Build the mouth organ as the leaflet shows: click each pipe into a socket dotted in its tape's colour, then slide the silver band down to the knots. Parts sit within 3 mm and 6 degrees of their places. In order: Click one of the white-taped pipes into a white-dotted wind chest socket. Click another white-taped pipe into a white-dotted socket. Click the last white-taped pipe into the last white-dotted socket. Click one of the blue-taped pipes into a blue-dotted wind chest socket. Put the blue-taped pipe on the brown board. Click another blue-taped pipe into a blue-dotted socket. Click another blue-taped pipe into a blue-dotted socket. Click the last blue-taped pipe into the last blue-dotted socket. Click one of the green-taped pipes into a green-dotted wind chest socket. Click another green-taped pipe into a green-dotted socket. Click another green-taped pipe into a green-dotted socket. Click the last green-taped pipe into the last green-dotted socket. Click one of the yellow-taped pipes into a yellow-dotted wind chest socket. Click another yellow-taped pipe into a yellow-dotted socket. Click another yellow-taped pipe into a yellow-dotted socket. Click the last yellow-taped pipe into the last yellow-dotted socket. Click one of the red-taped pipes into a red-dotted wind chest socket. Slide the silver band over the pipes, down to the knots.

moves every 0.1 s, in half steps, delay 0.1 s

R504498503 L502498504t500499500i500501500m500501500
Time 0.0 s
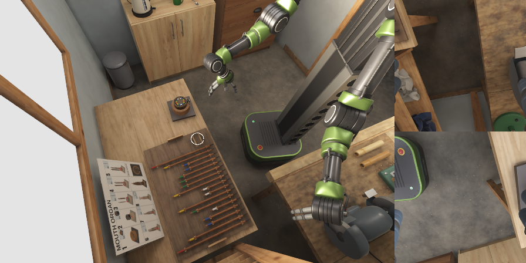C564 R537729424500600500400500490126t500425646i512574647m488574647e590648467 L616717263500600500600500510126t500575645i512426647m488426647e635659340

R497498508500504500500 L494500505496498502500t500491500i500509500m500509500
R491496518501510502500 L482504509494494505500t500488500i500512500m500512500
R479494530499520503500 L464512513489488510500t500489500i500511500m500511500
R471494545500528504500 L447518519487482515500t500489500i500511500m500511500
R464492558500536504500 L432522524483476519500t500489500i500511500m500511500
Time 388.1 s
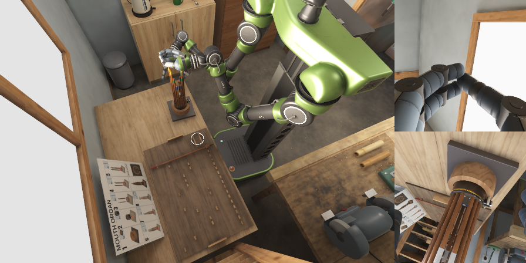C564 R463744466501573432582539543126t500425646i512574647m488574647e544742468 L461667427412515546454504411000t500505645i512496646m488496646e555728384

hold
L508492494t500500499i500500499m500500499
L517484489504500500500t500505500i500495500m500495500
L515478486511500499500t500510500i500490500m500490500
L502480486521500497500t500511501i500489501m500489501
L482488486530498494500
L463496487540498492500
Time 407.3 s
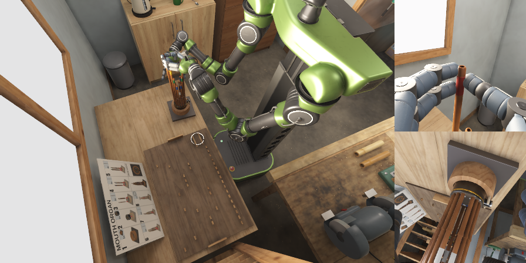C564 R463744466501573432582539543126t500425646i512574647m488574647e544742468 L464668427410502543543497590004t500511645i512490646m488491646e557735366

hold
L504500498
L504502498
L504506498
L504508498
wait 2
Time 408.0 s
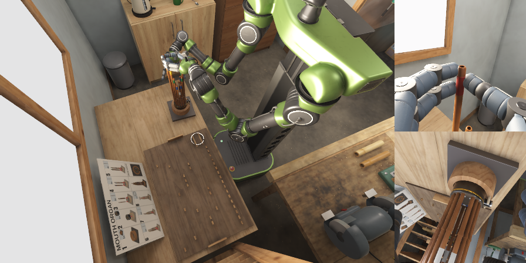C564 R463744466501573432582539543126t500425646i512574647m488574647e544742468 L464669427410502543543497590004t500511645i512490646m488491646e558735365

hold
L504498498499500498500
hold
hold
hold
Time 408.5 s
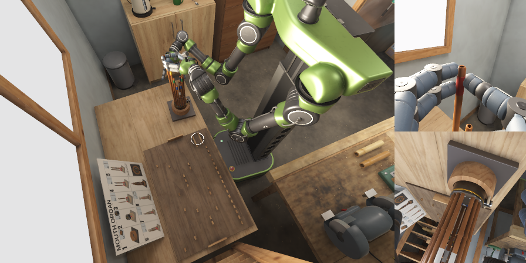C564 R463744466501573432582539543126t500425646i512574647m488574647e544742468 L464669427410503543543497590004t500511645i512490646m488491646e557735365

L507508501499500503500
L511516504
L516526506498500505500
L520528508498500505500
L517524507498500505500
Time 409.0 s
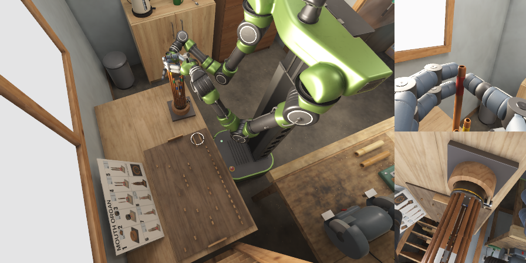C564 R463744466501573432582539543126t500425646i512574647m488574647e544742468 L465673428410501543543499590004t500511645i512490646m488491646e561737364

L512516505
L507508501499500503500
hold
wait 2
Lt500494498i500506498m500506498
L504498498t500499500i500501500m500501500
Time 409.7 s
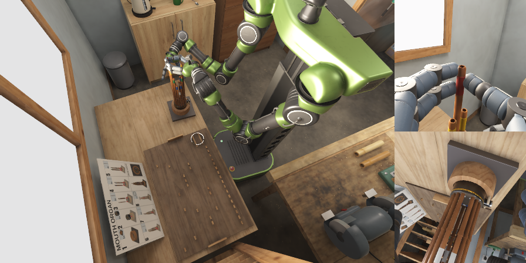C564 R463744466501573432582539543126t500425646i512574647m488574647e544742468 L467675428409500543543500591004t500511645i512490647m488490646e564738364

L502496499t500501500i500499500m500499500
L502492499499500498500t500503500i500497500m500497500
L500476500493500486500t500504499i500496499m500496499
L500458500487500473500t500505500i500494500m500495500
L498442501483500461500t500503500
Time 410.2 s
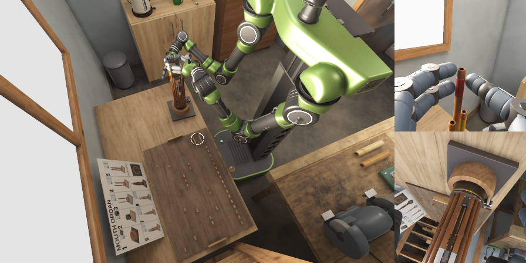C564 R463744466501573432582539543126t500425646i512574647m488574647e544742468 L466672429410506543543501590013t500516645i512486646m488486646e559736366

L498438501480500454500i500497500m500497500
L500444509479500452500
L505454515480500454500m500499500
L511472519484498468500
L514486520490498480500
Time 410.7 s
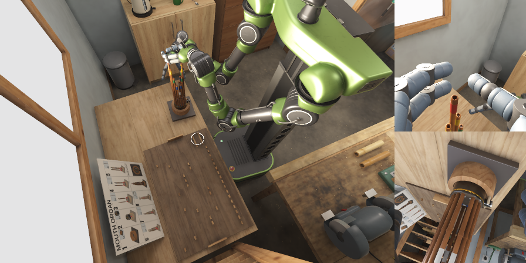C564 R463745466501573432582539543126t500425646i512574647m488574647e545742468 L466664431416536540543500590017t500517645i512483646m488483646e541723375

L513500514
L508510507
L504520500
L502528499
L504528498
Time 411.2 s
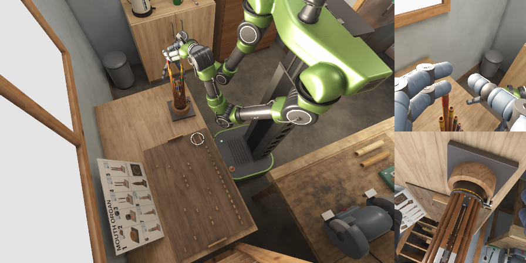C564 R463744466501573432582539543126t500425646i512574647m488574647e545742468 L467666433418542538542500591017t500517645i512483646m488483646e539720378

L504526498
L502524499m500498501
L498520501
L497500499t500501501m500496502
L497480499
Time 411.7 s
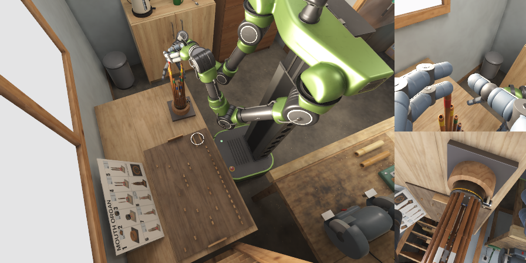C564 R463744466501573432582539543126t500425646i512574647m488574647e544742468 L468666433417541538542501591017t500518645i512483646m488485645e540721378

L499476498
L502478499m500497502
Lm500500501
Lm500501499
Lm500502499
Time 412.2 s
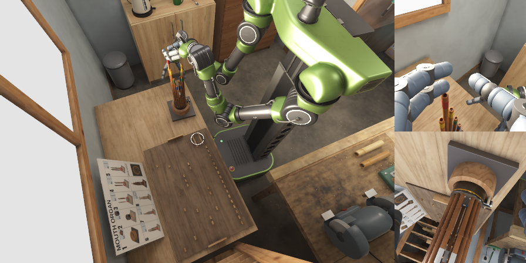C564 R463744466501573432582539543126t500425646i512574647m488574647e545742468 L467663433418542538542500591019t500518646i512483646m488482648e538718379

hold
R509500505502502499500 L504492494
R523500515506504499500 L507480483501498502500
R545502529513506498500 L506470462502494504500
R565506542519510498500 L498464436501486506500
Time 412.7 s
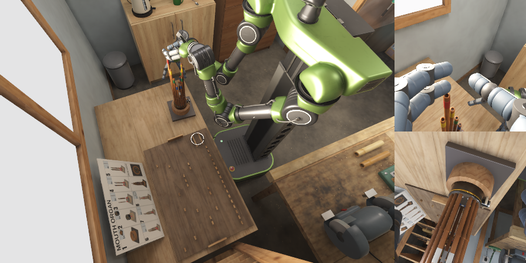C564 R465745468500575434583537543126t500425646i512574647m488574647e546742468 L468661431417542538541500591019t500518646i512483646m488483647e537717379

R580514555526516494500 L487466413502480508500
R587520560532520493500 L474470392503474510500
R591528563538524491500 L466476381503470510500
R590534561540524492500 L464482375501468511500
R586538558542524491500 L467486372499466512500
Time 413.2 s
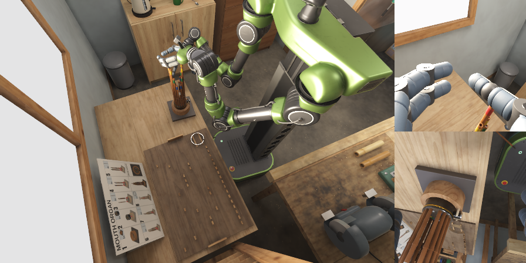C564 R480749479496586449589526538126t500425646i512574647m488574647e555744464 L463656413410536525527501596019t500518646i512483646m488483647e534717373

R584542555542524491500 L471488372500466513500
R582544554542524491500 L475490370500466513500
R580546555542526491500 L476490369500466513500
R579548553542526491500 L481492369499466512500
R579550553544526490500 L486494367497466512500
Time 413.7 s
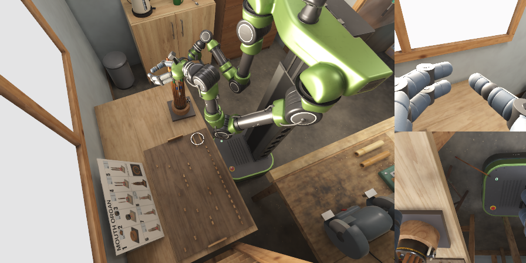C564 R498759492495598479596510525126t500425646i512574647m488574647e569745451 L456653384404528502502502600019t500518646i512483646m488483647e533720360

R580552555544524490500 L491494367497466512500
R583554555544524490500 L495494367495466513500
R587558560542524491500 L501496375496468511500
R589560564540524492500 L503496387495472509500
R588558562539522492500 L506498408497476508500
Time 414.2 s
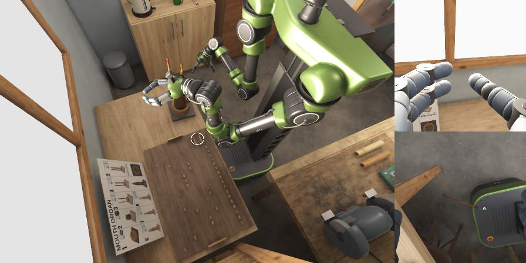C564 R515770504501600508600498509126t500425646i512574647m488574647e580742435 L454652357404520480480504598019t500518646i512483646m488483647e536723351

R582552558532518493500 L507498428496482506500
R570544548526514494500 L506498453497486504500
R555534540520510495500 L505498473
R538524528
R521512516508504498500
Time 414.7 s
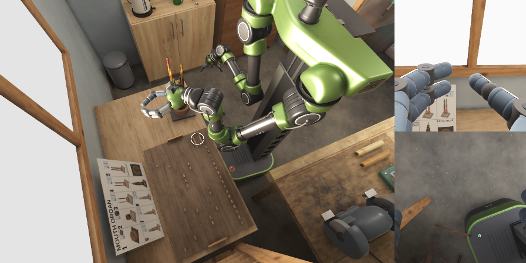C564 R528779514506597524600494499126t500425646i512574647m488574647e581739425 L454652347406517471471505596019t500518646i512483646m488483647e537724347

hold
L503498501
hold
hold
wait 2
L503498501
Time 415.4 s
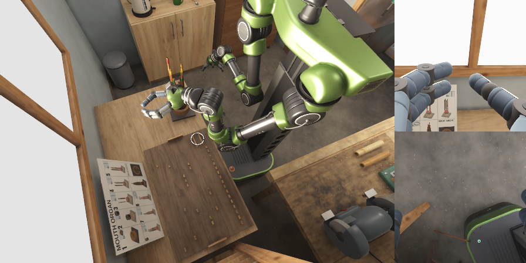C564 R529780515507596526600493498126t500425646i512574647m488574647e581739424 L454652347406517471471505596019t500518646i512483646m488483647e537724347

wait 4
L503500501
hold
hold
L503498501
hold
hold
hold
Rt500509500i500492500m500492500 L499486489499498503500
Rt500512500i500488500m500488500 L493470477501496506500
Ri500490499 L489448459500492509500
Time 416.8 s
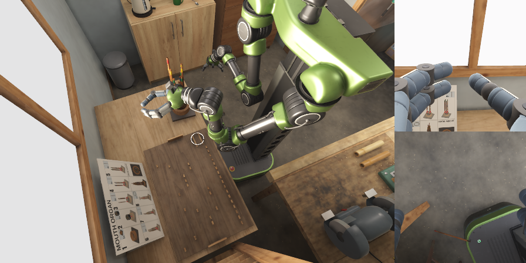C564 R529780515507596526600493498117t500432646i512566648m488566648e581739424 L454651346406516470470504595019t500518646i512483646m488483647e536723347

Rt500509499i500491499m500491499 L485430445499488512500
Rt500510499i500490499m500490499 L485412432500486513500
Rt500511500i500489500m500490500 L485400423499484516500
Rt500511500i500488500m500489500 L489392418499482516500
Rt500512500i500488500m500488500 L495388416497482517500
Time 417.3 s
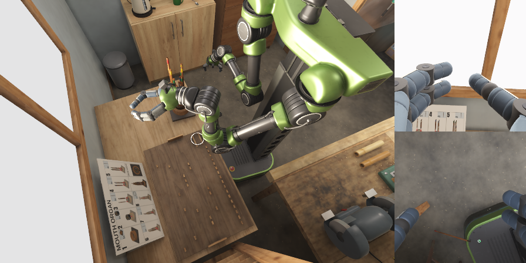C564 R529780515507596526600493498086t500448646i512551647m488551647e581739424 L450634333408508461461502592019t500518646i512483646m488483647e526713340

Rt500511500i500488500m500489500 L501386415497482517500
Rt500511500i500488500m500488500 L504386418497482517500
Rt500512500i500488500m500488500 L512384419497482517500
Rt500512500i500488500m500488500 L517384421497482517500
Rt500512500i500488500m500488500 L522384422497482517500
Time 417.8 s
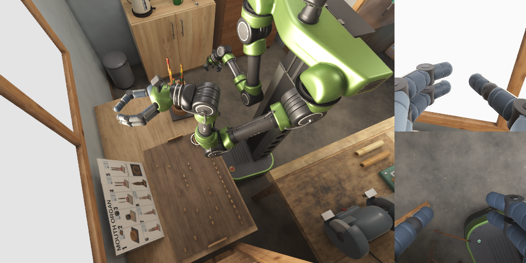C564 R529780515507596526600493498051t500465646i512533647m488534647e581739424 L450610316414497450450498586019t500518646i512483646m488483647e517698330

Rt500503499i500498499m500497499 L528384424496482515500
Rt500514496i500490497m500489497 L533384426496482515500
Rt500503500i500498500m500497500 L538384428496482515500
R503500501t500513497i500490498m500490498 L544384430496484515500
Rt500499502i500500502m500500502 L547386433496484515500
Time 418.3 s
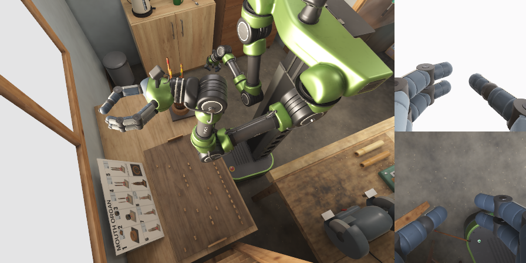C564 R529780515507596526600493498029t500477644i512523645m488523646e581739424 L456587300421487440440494580019t500518646i512483646m488483647e512681320

Rt500506499i500496500m500495500 L552386437494484516500
Rt500495502i500502501m500502501 L556386442494482516500
L561386443494482516500
Rt500496501 L566386448494482516500
L569386451494484514500
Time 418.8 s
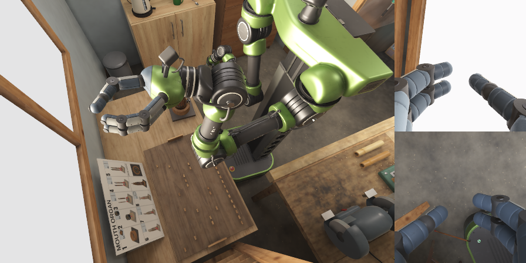C564 R529780515507596526600493498029t500476645i512522646m488522646e581739424 L467564287431477432432490572019t500518646i512483646m488483647e512664310

L572388456494484514500
L569398464493486512500
L564414471495486512500
L552432479495490509500
L540450485497492508500
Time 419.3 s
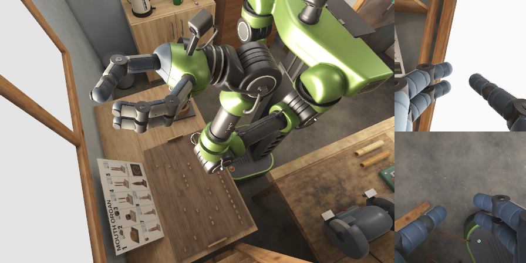C564 R529780515507596526600493498029t500476645i512523646m488523646e581739424 L480545279440469426426486566019t500518646i512483646m488483647e515649302

L525468492
hold
hold
hold
hold
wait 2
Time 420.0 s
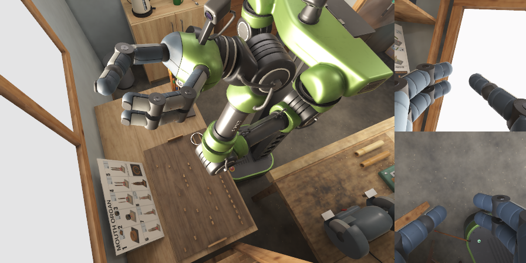C564 R529780515507596526600493498029t500476645i512523646m488523646e581739424 L483541278442467425425485565019t500518646i512483646m488483647e516646300

L504498505
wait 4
R501502502 L502502504
R501508502e500510500 L502508504e499510503
R501516502e500518500 L502516504e499520503
R503526501e500528500 L504524503e500528500
R503534501e500536500 L503532501e500534500
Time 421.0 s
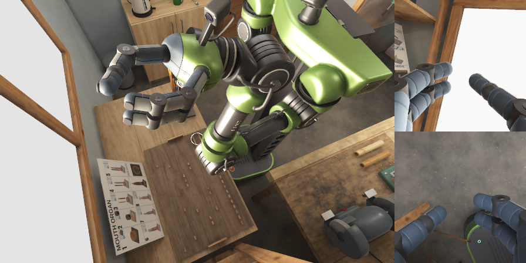C564 R529781515507596526600493498029t500476645i512523646m488523646e581741424 L483542278442467425425485565019t500518646i512483646m488483647e516648301

R503542501e500544500 L503542501e500544500
R502550499e500550500 L503550501e500552500
R500558500e500554500 L504558503e500560500
R501566502e502556499 L504564503e498566501
R501568502e500556500 L504566503e498568501
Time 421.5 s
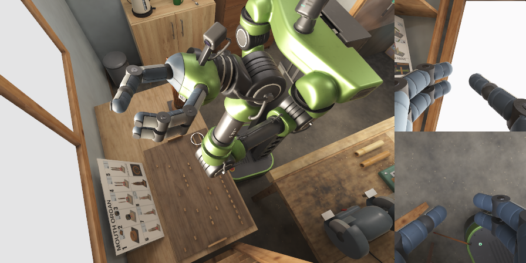C564 R529791515507596526600493498029t500476645i512523646m488523646e581751424 L483552278442467425425485565019t500518646i512483646m488483647e516659301

R503562501e500556500 L504560503e498562501
R503560501e500556500 L503558501e500560500
R501556502e500556500 L503554501e500558500
R501556502e500556500 L503554501e500558500
R501552502e500556500 L504552503e498554501
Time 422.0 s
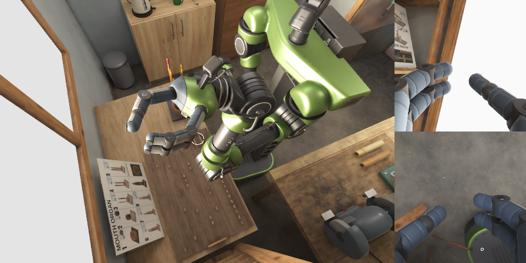C564 R529804515507596526600493498029t500476645i512523646m488523646e581762424 L483565278442467425425485565019t500518646i512483646m488483647e516671301

R500554500e500556500 L504552503e498556501
R500556500e500556500 L504554503e498556501
R500556500e500556500 L501554502e498556501
R503554501e500556500 L501552502e498556501
R503554501e500556500 L501554502e498558501
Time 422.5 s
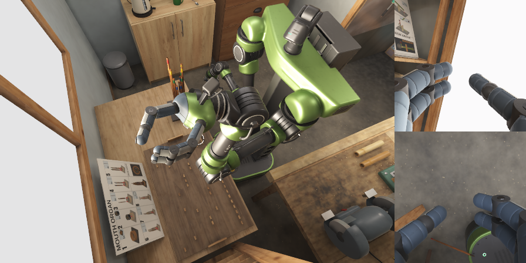C564 R529815515507596526600493498029t500476645i512523646m488523646e581773424 L483576278442467425425485565019t500518646i512483646m488483647e516682301

R503554501e500556500 L504554503e500556500
R501554502e500556500 L504554503e500556500
R501554502e500556500 L504552503e500554500
R501556502e500556500 L503554501e500558500
R500556500e500556500 L503554501e500558500
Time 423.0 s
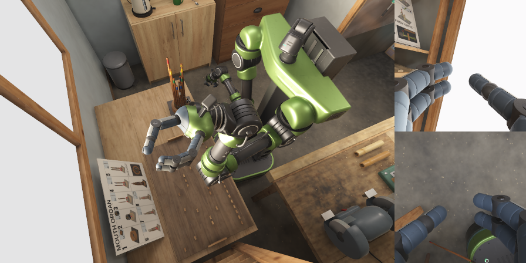C564 R529826515507596526600493498029t500476645i512523646m488523646e581785424 L483587278442467425425485565019t500518646i512483646m488483647e516693301

R500556500e500556500 L503554501e500556500
R500554500e500556500 L504552503e498556501
R503556501e500556500 L504556503e498558501
R503556501e500556500 L504554503e498558501
R503558501e500556500 L501558502e498560501
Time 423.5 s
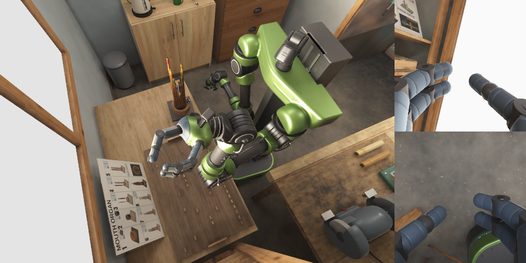C564 R529837515507596526600493498029t500476645i512523646m488523646e581796424 L483598278442467425425485565019t500518646i512483646m488483647e516705301

R500556500e500556500 L501554502e500556500
R500556500e500556500 L503556501e500558500
R501554502e500556500 L504552503e500554500
R501554502e500556500 L504552503e500556500
R501554502e500556500 L503554501e498556501
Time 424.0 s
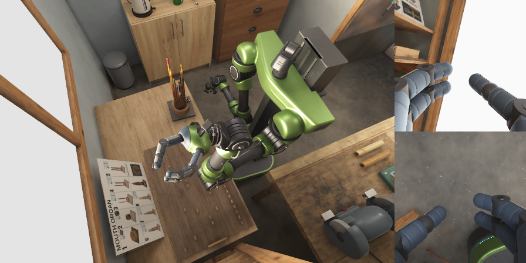C564 R529848515507596526600493498029t500476645i512523646m488523646e581805424 L483609278442467425425485565019t500518646i512483646m488483647e516714301

R500556500e500556500 L501554502e498556501
R500554500e500556500 L503554501e500556500
R500556500e500556500 L503554501e500556500
R503556501e500556500 L504554503e500556500
R503556501e500556500 L504554503e498556501
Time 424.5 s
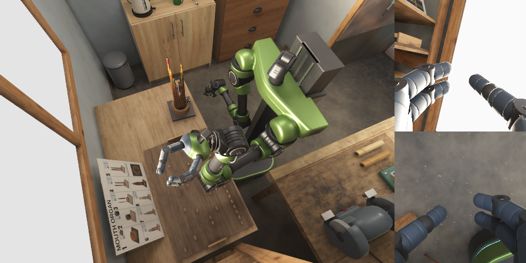C564 R529860515507596526600493498029t500476645i512523646m488523646e581819424 L483621278442467425425485565019t500518646i512483646m488483647e516727301

R503556501e500556500 L501554502e498556501
R500554500e500556500 L501552502e498554501
R500554500e500556500 L501554502e500556500
R500554500e500556500 L504552503e500554500
R501550502e498556501 L504548503e500552500
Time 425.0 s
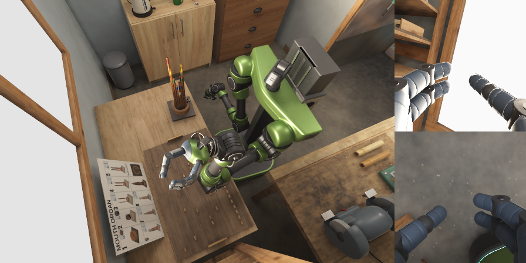C564 R529870515507596526600493498029t500476645i512523646m488523646e581828424 L483631278442467425425485565019t500518646i512483646m488483647e516736301

R501544502e499556503 L503542501e500544500
R501534502e499546503 L503534501e500536500
R500526500e498534501 L503524501
R500516500e500520500 L504514503
hold
